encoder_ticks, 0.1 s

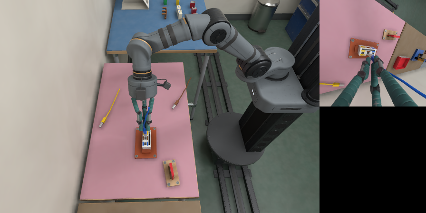R joints -25 13 42 67 7 81 -81, 643 295 114, 0 48 -88, -85 46 26, 14. Torso joints 694. Base. Camera 594 672 811, -1 -56 -83, -100 2 0
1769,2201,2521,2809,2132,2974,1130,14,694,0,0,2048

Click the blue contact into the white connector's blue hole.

1752,2191,2529,2803,2135,2947,1129,7,694,0,0,2048
